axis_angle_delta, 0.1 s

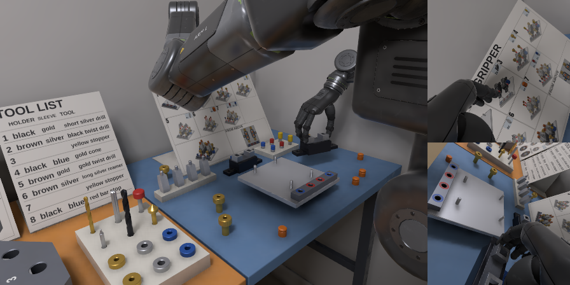R 448 -210 102, 0 0 -100, 14 99 0, 68, tips 15 8 125, 21 90 126, 4 90 125, -12 84 122, -28 85 109. L 660 82 252, 0 0 -100, -91 42 0, 96, tips 15 12 123, 21 -106 124, 4 -106 125, -13 -107 122, -28 -104 102. Base. Camera -187 456 425, 84 -42 -36, -46 -88 -4

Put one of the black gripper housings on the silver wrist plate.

right position: -1.3 3.8 2.3; rotation: 0.00 0.00 -1.00 19.5; gripper: 5.3; thumb: 0.3 4.5 -1.1; index: -0.1 -2.8 -0.3; middle: 0.0 -1.6 -0.2; ring: 0.0 0.0 0.0; little: 0.0 0.1 0.0
left position: 0.0 0.0 0.0; thumb: 0.0 0.0 0.0; index: 0.0 0.0 0.0; middle: 0.0 0.0 0.0; ring: 0.0 0.0 0.0; little: 0.0 0.0 0.0
